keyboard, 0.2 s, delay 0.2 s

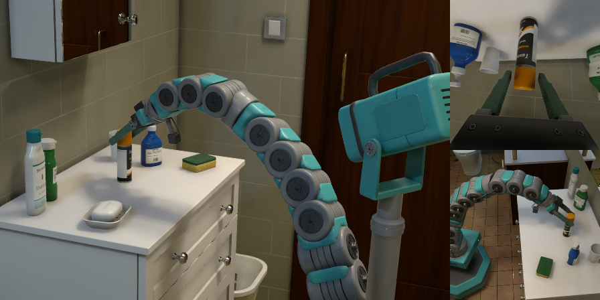R -244 549 1851, -63 62 47, -60 0 -80, 53. Camera 1402, 1 30 96, 100 -4 0

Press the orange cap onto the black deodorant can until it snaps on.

> d3 r4 s2 z27
